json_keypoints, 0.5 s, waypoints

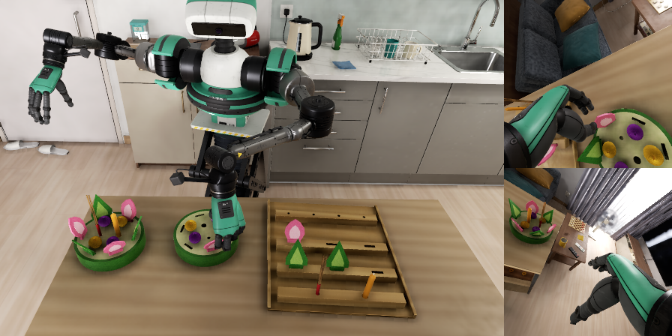R 392 -439 1092, 0 0 -100, 100 0 0, 96, tips 15 -12 123, 21 106 124, 4 106 125, -13 107 122, -28 104 102. L 614 172 950, -29 -18 -94, -80 -50 34, 23, tips 15 -28 124, 24 -67 125, 6 -66 126, -10 -40 66, -21 -39 59. Base. Camera 1191 392 1630, -78 -19 -60, -26 96 3
{"right": {"points": [392.7, -439.0, 1211.9, 334.3, -438.6, 1092.1, 450.3, -438.6, 1091.8], "thumb": [14.9, -12.0, 123.1], "index": [21.1, 105.6, 124.2], "middle": [4.0, 106.3, 125.3], "ring": [-12.5, 106.7, 121.6], "little": [-28.1, 104.4, 102.2]}, "left": {"points": [648.6, 193.8, 1062.6, 596.6, 161.5, 957.1, 631.2, 183.1, 942.4], "thumb": [14.6, -27.9, 124.2], "index": [24.1, -66.6, 125.5], "middle": [6.1, -66.1, 125.5], "ring": [-9.8, -39.7, 65.8], "little": [-21.1, -38.8, 59.3]}, "base": [0.0, 0.0, 0.000]}

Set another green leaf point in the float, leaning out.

{"right": {"points": [392.7, -438.4, 1212.4, 334.4, -438.0, 1092.5, 450.4, -438.0, 1092.2]}, "left": {"points": [634.4, 205.9, 1060.4, 573.3, 228.7, 957.4, 611.2, 214.8, 941.1], "thumb": [14.7, -27.7, 124.3], "index": [24.0, -66.7, 125.5], "ring": [-9.9, -39.9, 65.2], "little": [-20.9, -38.9, 59.4]}}
